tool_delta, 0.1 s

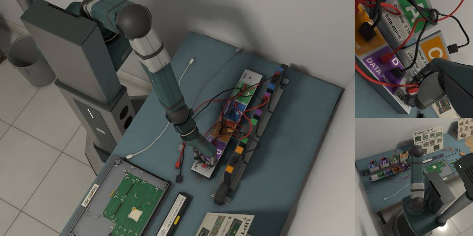R -5 1382 504, -11 94 -32, 87 -7 -49, 14, tips 15 26 124, 15 66 125, 6 44 79. Base. Camera 1431, -7 89 45, 100 7 0

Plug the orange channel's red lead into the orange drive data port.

R501500497501500500505t503496501i500500500m500500500 B500500500
